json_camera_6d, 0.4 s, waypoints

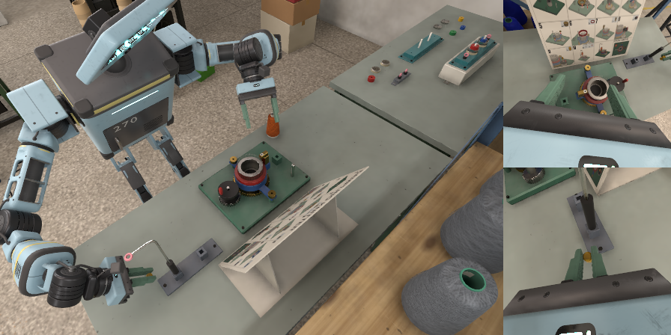R -286 301 851, 64 15 75, 50 67 -55, 16. L 33 -140 931, 21 97 13, -97 22 -11, 79. Base. Camera 1750, -4 -62 -78
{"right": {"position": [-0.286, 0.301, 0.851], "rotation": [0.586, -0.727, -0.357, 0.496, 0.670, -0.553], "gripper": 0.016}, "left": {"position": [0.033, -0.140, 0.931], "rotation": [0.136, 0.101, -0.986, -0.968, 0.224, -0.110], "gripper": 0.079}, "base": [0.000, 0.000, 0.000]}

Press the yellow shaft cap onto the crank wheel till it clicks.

{"right": {"position": [-0.285, 0.208, 0.887], "rotation": [0.558, -0.763, -0.328, 0.561, 0.637, -0.529], "gripper": 0.000}, "left": {"position": [0.033, -0.140, 0.932], "rotation": [0.134, 0.103, -0.986, -0.969, 0.223, -0.109], "gripper": 0.079}, "base": [0.000, 0.000, 0.000]}
